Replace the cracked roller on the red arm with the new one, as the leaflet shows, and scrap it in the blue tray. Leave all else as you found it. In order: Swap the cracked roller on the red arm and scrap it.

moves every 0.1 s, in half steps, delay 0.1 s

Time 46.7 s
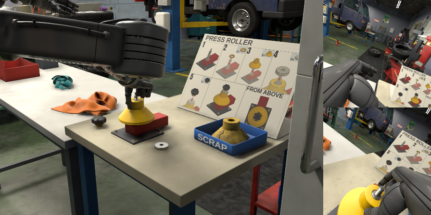C519 R482577502492596527560483578028t512511604i512565605m505538553r492536547l482535543e491521400 L425510550583547471466503406081t513510603i518411604m503411605r489410602l476412586e320537542

Rt500499500i500501500
R498496496t500499500
R499492498t501498500i500501500
R499486498t501498500i500501500
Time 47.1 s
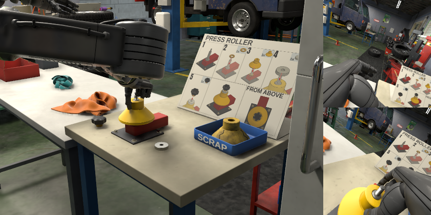C519 R482577501492596527560483578030t512509604i512567605m505538553r492536547l482535543e491521399 L425510550583547471466503406081t513510603i518411604m503411605r489410602l476412586e320537542

R499472498t501495500i500505500m500500501r500499501l500499501
R500458496t500494500i500507500m500499505r500500503l500500502
R501438497t500496500m500500505r500499504l500499503e504460503
R501426497t500499500i501503500m500500505r500499502l501498503
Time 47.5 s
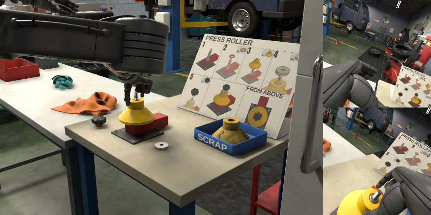C519 R482573501492596527560483578037t513505604i512572605m505537554r492536549l481535544e491519399 L425510550583547471466503406081t513510603i518411604m503411605r489410602l476412586e320537542

R504430491501500497500m500500505r500498504l501498504
R510444479500498496500
R524476459501496493500r500499503l500500503
R538506441503492492500m500500501
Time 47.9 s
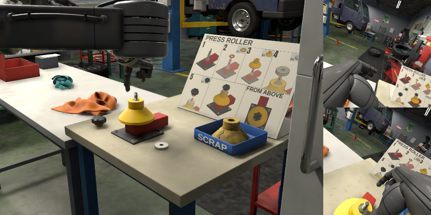C519 R483561500493596527560482578039t513504604i513575605m505537561r492534553l482533548e492512397 L425510550583547471466503406081t513510603i518411604m503411605r489410602l476412586e320537542

R550536426502490490500r500500502e496510426
R554558419496490488500
R551576423488490490500
R546586432482490491500
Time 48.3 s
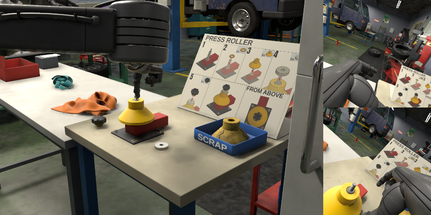C519 R491565489497596527554478581039t513504604i513575605m505537562r492534556l482533550e491513384 L425510550583547471465503406081t513510603i518411604m503411605r489410602l476412586e320537542

R538590447475490495500
R528588462471490496500e503500514
R517576476472492498500
R510562484475494499500
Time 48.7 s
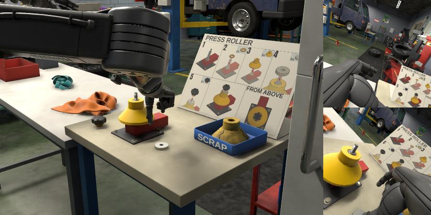C519 R498582478500599514548488587039t513504604i513575605m505537562r492534556l482533550e491515381 L425510550583547471466503406081t513510603i518411604m503411605r489410602l476412586e320537542

R504548491481496498500
R502538495487496500500
R499524498
hold
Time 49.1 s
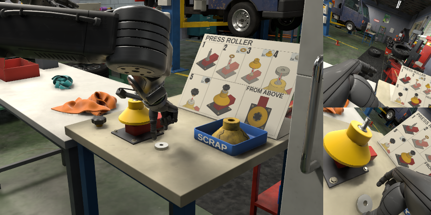C519 R500592476500600501545499589039t513504604i513575605m505537562r492534556l482533550e491516386 L425510550583547471466503406081t513510603i518411604m503411605r489410602l476412586e320537542

hold
hold
R502510495
R503522492
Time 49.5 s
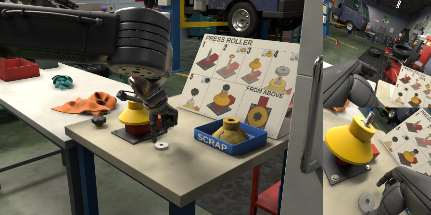C519 R500593476499600500545500589039t513504604i513575605m505537562r492534556l482533550e491516387 L425510550583547471466503406081t513510603i518411604m503411605r489410602l476412586e320537542

R504528494
R502526495
R499522498
R499516498
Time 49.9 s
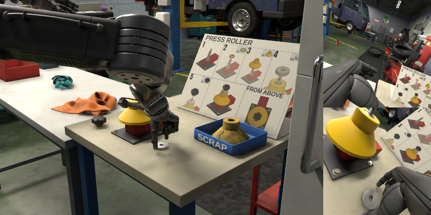C519 R500598475499600500545500589039t513504604i513575605m505537562r492534556l482533550e491519387 L425510550583547471466503406081t513510603i518411604m503411605r489410602l476412586e320537542

R499510498
hold
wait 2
R497502499t500505500i500495500
R497504499t500511500i500489500
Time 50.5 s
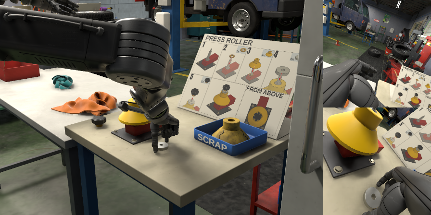C519 R500600475499600500545500589039t513504604i513575605m505537562r492534556l482533550e491521388 L425510550583547471466503406081t513510603i518411604m503411605r489410602l476412586e320537542

Rt500511500i500489500
Rt500510500i500489500
Rt500501500i500497500
Rt500505499i501492499m500500499r500500498l500500499
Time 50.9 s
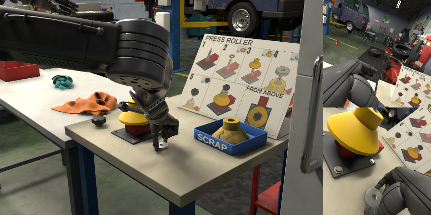C519 R500600476500600500545500589024t513514605i512565606m505537562r492534556l482533550e491521388 L425510550583547471466503406081t513510603i518411604m503411605r489410602l476412586e320537542

Rt501510498i502488498m500500497l501500498
Rr500500497
R498494496t500512498i501486497m500500497l501500498
R498486496i501485497m500500497r500500498l500500498
R499470498t501510499i501488498r500500498l500500498
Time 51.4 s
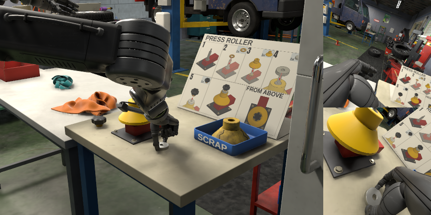C519 R500600476500600500545500589021t513516604i513563605m505537558r492534553l483533548e491521388 L425510550583547471466503406081t513510603i518411604m503411605r489410602l476412586e320537542

R498456501500498500500t501506499i501493499m500500497r500500498l500500498e504470503
R492436506500496500500t501506499i501495499r500500498
R486418516499494498500t500507499i500493499r500501498l500501499
R476402532500492500500t500509499i500492499l500501499
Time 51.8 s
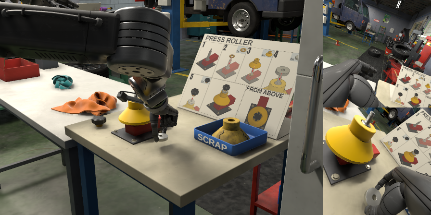C519 R500591476500600500543500590022t513515604i513563605m505537555r492533550l482533545e491516387 L425510550583547471466503406081t513510603i518411604m503411605r489410602l476412586e320537542

R463396547500492500500t501510499i501490499m500501499l500501499
R452398560500492500500t501511498i502489498m500501498r499501498l500501499e501446547
R445406570500490500500t501512498i502487498l500501499e498448559
R445424572498492501500t500513497i501487497l500501499e495454570
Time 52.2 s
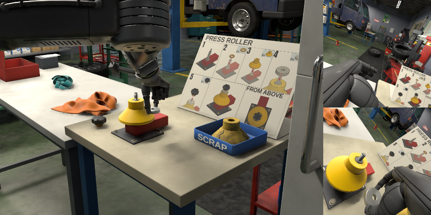C519 R493574485500600500539500592022t513516605i513563605m505538554r492535548l482535544e492507391 L425510550583547471466503406081t513510603i518411604m503411605r489410602l476412586e320537542

R445442570498492501500r500501499
R452462560500494500500l500500499
R461480547
R475498530503496501500
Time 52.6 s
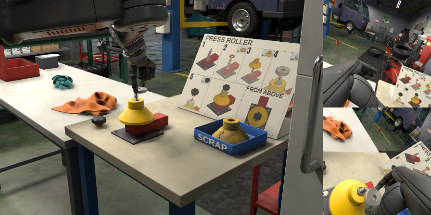C519 R484564498500600499535501594022t513515604i512562605m505538553r492536547l482535543e491501403 L425510551583547471466503406081t513510603i518411604m503411605r489410602l476412586e320537542

R486506516
R494508505
hold
hold
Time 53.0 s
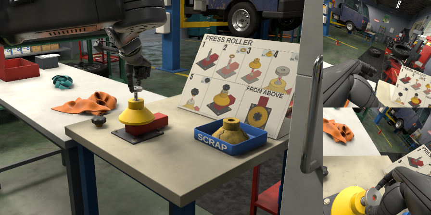C519 R482565501500600500533500594022t513515604i512562605m505538553r492536547l482535543e490502407 L425510550583547471466503406081t513510603i518411604m503411605r489410602l476412586e320537542

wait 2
R497500499
R496502500
R495506498
R496508497
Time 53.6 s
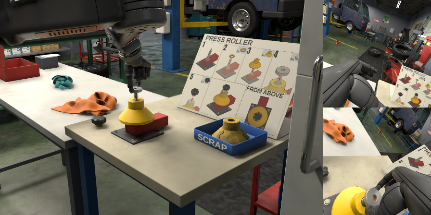C519 R481565502499600500533500594022t512515604i512562605m505538553r492536547l482535543e490502408 L425510550583547471466503406081t513510603i518411604m503411605r489410602l476412586e320537542

R498510496
R499510498
R499512498
R498512496
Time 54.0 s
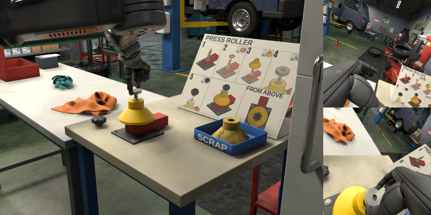C519 R481567502500600500533500594022t512516604i512562605m505538553r492536547l482535543e490503408 L425510550583547471466503406081t513510603i518411604m503411605r489410602l476412586e320537542

R498510496t503513498
R498510496
R498510496
R498510496
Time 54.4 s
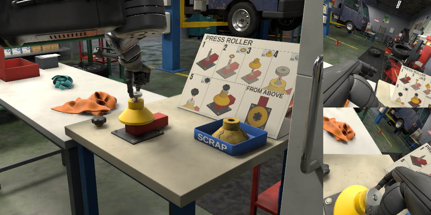C519 R481569502499600500533500594022t512516604i512563605m505538553r492536547l482535543e490504408 L425510550583547471466503406081t513510603i518411604m503411605r489410602l476412586e320537542

R498510496
R498510496
R498508496
hold
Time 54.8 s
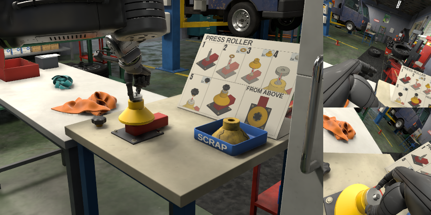C519 R481572502499600500533500594021t513516604i512563605m505538553r492536547l482535543e490506408 L425510550583547471466503406081t513510603i518411604m503411605r489410602l476412586e320537542

Rt501512498
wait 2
R499500498t501506499i501493499
Rt501500500i500500501
Rt500499500i500501500
R499498498t500499500i500501500
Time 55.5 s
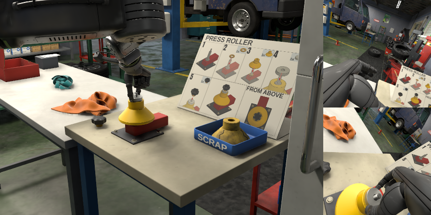C519 R481572502499600500533500594023t513515604i512565606m505538553r492536547l482535543e490506409 L425510550583547471466503406081t513510603i518411604m503411605r489410602l476412586e320537542

R499494498t500498500i500502499
R499488498t500497500i500503500e498486505
R500480496t500491500i500508500m500499503r500500501l500499503e498480501
R500470496t500491500i500508500m500500505r500498505e499480498
R498456496i501505500m500500505l501498505
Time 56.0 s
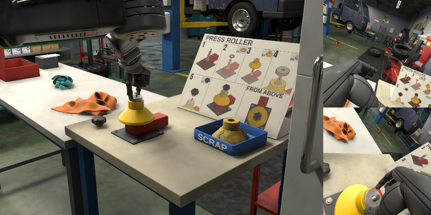C519 R481571502500600500533500594029t512511604i512569605m505537554r492536547l482535543e490504409 L425510550583547471466503406081t513510603i518411604m503411605r489410602l476412586e320537542

R496444500502498499500m500500505r500499503l500500503
R482452504513496498500m500499504r500500502l500500502
R466466513525492496500m500499503r500500502l500500501
R447490520534488496500l500500501
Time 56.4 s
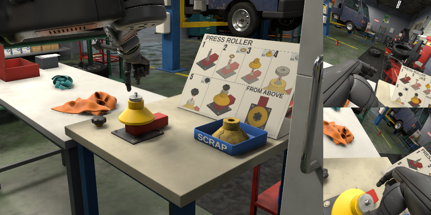C519 R480562502500600503533497595038t512505604i513574605m505537560r492534552l482534548e490501407 L425510550583547471466503406081t513510603i518411604m503411605r489410602l476412586e320537542

R435508526537484497500m500500501r500500502
R423528534534480496500r500500502l501500501
R414542539529478495500e492576533
R411558542513478494500e485562555
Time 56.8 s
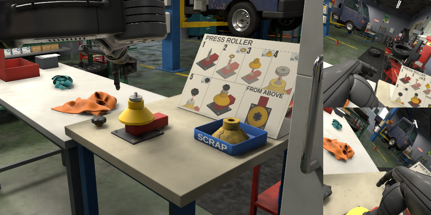C519 R469563508501597523524477595038t513504604i513574605m505536562r492534555l482534549e490508407 L425510550583547471466503406081t513510603i518411604m503411605r489410602l476412586e320537542

R416568542497478495500l500499501e476538577
R429572538480478496500
R445572530470480497500
R465564520468484498500
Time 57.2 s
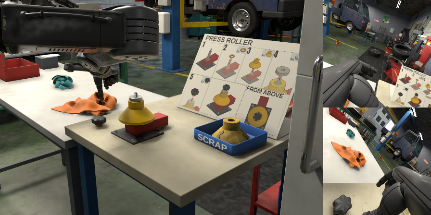C519 R455574516501597524510476597038t513504604i513574605m505536562r492534555l482533550e487516419 L425510550583547471466503406081t513510603i518411604m503411605r489410602l476412586e320537542

R478556513469488500500
R489544505476492501500
R495536503480494501500
R497522499
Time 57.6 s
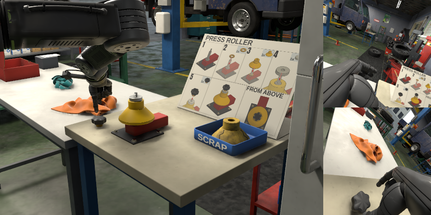C519 R450585519500600505501495600038t513504604i513574605m505536562r492534556l482532550e482514431 L425510550583547471466503406081t513510603i518411604m503411605r489410602l476412586e320537542

R499508498496498500500
hold
hold
hold
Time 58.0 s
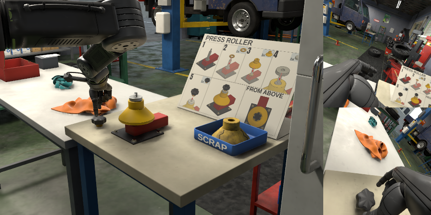C519 R449588519500600500499500600038t513504604i513574605m505536562r492534556l482532550e480513433 L425510550583547471466503406081t513510603i518411604m503411605r489410602l476412586e320537542

R497510499500486500500
R494524501500476500500
R494532501500476500500e493526508
R497534499500482500500e494532505
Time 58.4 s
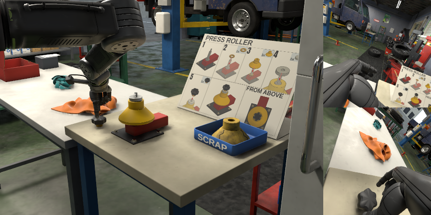C519 R449591519500600500490500600038t513504604i513574605m505536562r492534556l482532550e480514434 L425510550583547471466503406081t513510603i518411604m503411605r489410602l476412586e320537542

R499528498
R500522496
R498514496
hold
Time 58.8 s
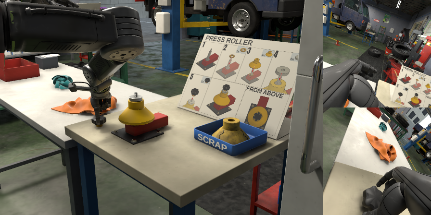C519 R449596519500600499485501599038t513504604i513574605m505536562r492534556l482532550e479518435 L425510550583547471466503406081t513510603i518411604m503411605r489410602l476412586e320537542

hold
hold
R500500496t500503500i500497500
R500502496t500509500i500491500
Rt500512500i500488500
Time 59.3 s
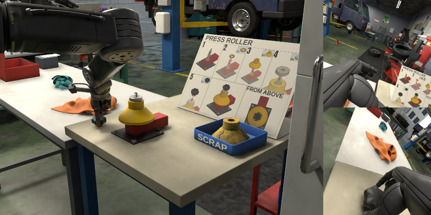C519 R449597519500600500485500599036t513506604i513572605m505536562r492534556l482532550e479519435 L425510550583547471466503406081t513510603i518411604m503411605r489410602l476412586e320537542

Rt500511500i500489500
R499500498t500502500i500497500
Rt501509499i501490499m500500498r500500498l500501498
Rt501516497i502484496m500500497l501500498
R501498497t501517497i502483496r500500497l501500498
R501492497t501520496i502481496m500500497l501500498
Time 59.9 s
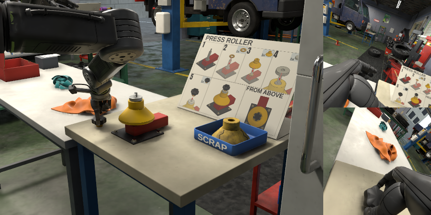C519 R449597519500600500485500599026t513512604i513565605m505537560r492534554l482533549e479519435 L425510550583547471466503406081t513510603i518411604m503411605r489410602l476412586e320537542

R500484496r500500498
R498474496m500500497r500500498l500500498
R500464496502502499500r500500498l500500498
R508446494502506499500
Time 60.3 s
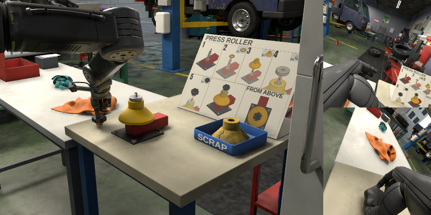C519 R449595519500600500485500599025t513513604i513565605m505537557r492534552l483533547e479518434 L425510550583547471466503406081t513510603i518411604m503411605r489410602l476412586e320537542

R514428488500508500500m500500498r500500498l500501498
R530412480500510500500e519440470 Le501500502
R544404471500512500500e522434460
R558402464500514500500m500501498r500501499l500501499e523432448
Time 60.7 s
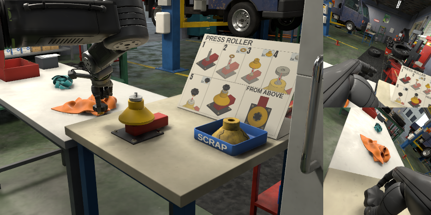C519 R452584518500600500489500599025t513513604i513565605m505537555r492533549l482534544e482511431 L425510550583547471466503406081t513510603i518411604m503411605r489410602l476412586e320537542

R569408459498516501500
R580418453498516501500
R585430451498514501500r500501499
R583448452500512500500
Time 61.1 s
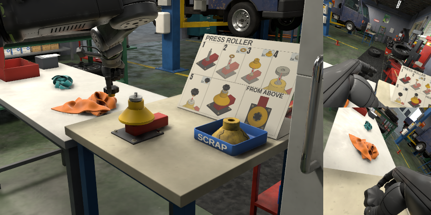C519 R463567511500600500498500600025t513513604i513565605m505538553r492534548l482535543e486500420 L425510550583547471466503406081t513510603i518411604m503411605r489410602l476412586e320537542

R576462455500510500500
R562480462500510500500e510492457
R548494471r499501499e506498472
R530506480500506500500e504502485
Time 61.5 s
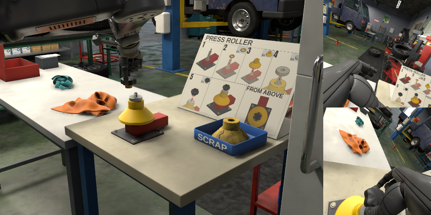C519 R477560504500600500505500600025t513513604i513565605m505538553r492535548l482535543e489497409 L425510550583547471466503406081t513510603i518411604m503411605r489410602l476412586e320537542

R516512487
R507510492
hold
hold
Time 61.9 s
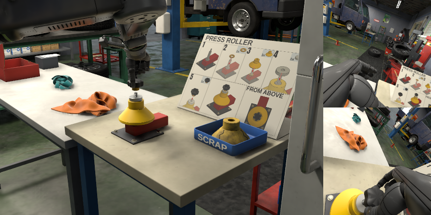C519 R481561501500600500508500600025t513513604i513565605m505538553r491536547l482535543e490497406 L425510550583547471466503406081t513510603i518411604m503411605r489410602l476412586e320537542

hold
hold
R497500499
R496502500
R496506500
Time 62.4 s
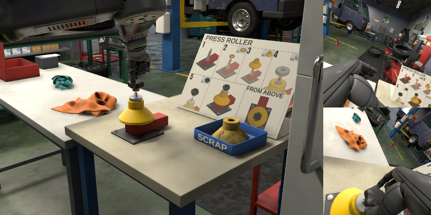C519 R481562501500600500508500600025t513513604i513565605m505538553r491536547l482535543e490498406 L425510550583547471466503406081t513510603i518411604m503411605r489410602l476412586e320537542

R496508497
R498508496
R498508496
R499510498
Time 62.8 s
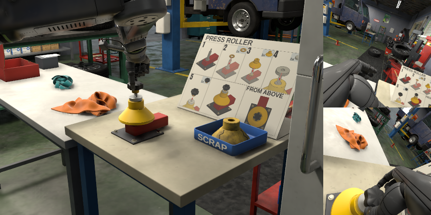C519 R481563502500600500508500600025t513513604i513565605m505538553r491536547l482535543e490498407 L425510550583547471466503406081t513510603i518411604m503411605r489410602l476412586e320537542

R499510498
hold
hold
hold
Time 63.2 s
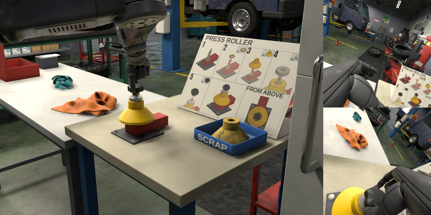C519 R481565502500600500508500600025t512513604i513565605m505538553r491536547l482535543e490499407 L425510550583547471466503406081t513510603i518411604m503411605r489410602l476412586e320537542

R498500496500512500500
R498502496500528500500
R498504496500562500500
R501504497499594498500
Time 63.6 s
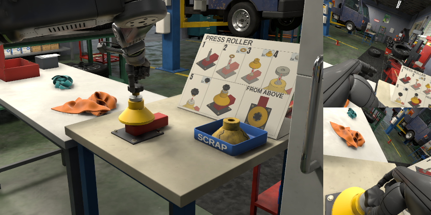C519 R481565502500600500519500598025t511513604i513565605m505538553r491536547l482535543e490499407 L425510550583547471466503406081t513510603i518411604m503411605r489410602l476412586e320537542

R501502497499614498500t504518497e486500556
R501502497500622500500e476492577
R501502497500620500500e462468590
R500500496499612498500e449452599
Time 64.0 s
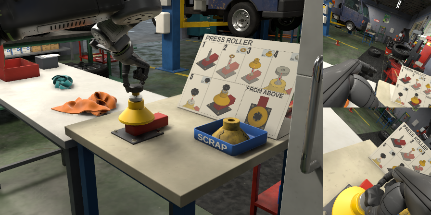C519 R481565502499600500576501564025t512514604i513565605m505538553r491536547l482535543e487498415 L425510550583547471466503406081t513510603i518411604m503411605r489410602l476412586e320537542

R500496496498576496500e454450574
R499492494498538496500
R499490494499512498500e486480516
R499492494e492486506
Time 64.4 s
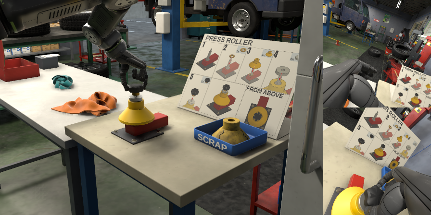C519 R482565502500600500596500527025t513514604i513566606m505538553r491536547l482535543e481491428 L425510551583547471466502406081t513510603i518411604m503411605r489410602l476412586e320537542

Re496492504
hold
hold
R499496494t501513498i501485497
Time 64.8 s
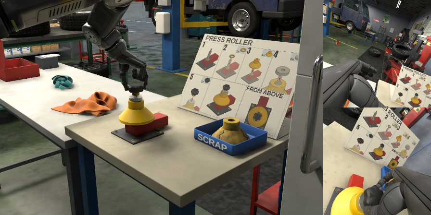C519 R482565502500600500596500527025t514514605i513566606m505538553r491536547l482535543e480489429 L425510551583547471466502406081t513510603i518411604m503411605r489410602l476412586e320537542

R499498494t500504499i500495499
R496498493t500499500i500501500
R492498488t500499500i500501500
R481498467500494500500t500498500i500501500e499474485
R470498444500488500500t500497500i499500500e501460470
